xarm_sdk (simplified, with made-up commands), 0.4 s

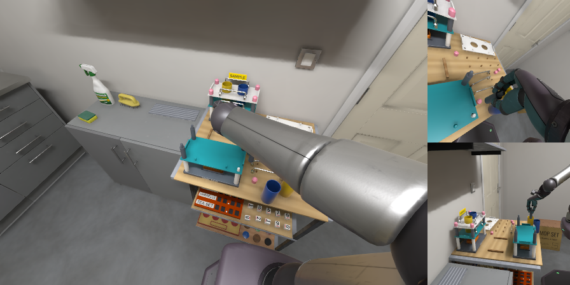R 408 148 1063, 4 -5 -100, 68 -73 7, 10, tips 16 31 124, 25 56 125, 6 57 125, -10 42 56, -22 41 51. Base. Camera 16 177 1517, 64 19 -75, 28 -96 0
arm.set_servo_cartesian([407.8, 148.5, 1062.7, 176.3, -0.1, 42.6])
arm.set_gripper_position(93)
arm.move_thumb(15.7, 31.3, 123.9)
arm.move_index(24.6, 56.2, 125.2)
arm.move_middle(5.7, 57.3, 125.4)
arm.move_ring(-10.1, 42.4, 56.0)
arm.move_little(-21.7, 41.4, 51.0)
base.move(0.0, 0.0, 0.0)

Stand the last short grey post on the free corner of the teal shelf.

arm.set_servo_cartesian([383.5, 185.4, 1062.6, 176.9, 0.3, 39.8])
arm.set_gripper_position(5)
arm.move_thumb(16.2, 50.7, 116.9)
arm.move_index(21.7, 47.1, 121.5)
arm.move_middle(5.5, 46.3, 119.4)
arm.move_ring(-10.3, 42.7, 55.7)
arm.move_little(-21.2, 41.1, 51.2)
base.move(0.0, 0.1, 0.0)
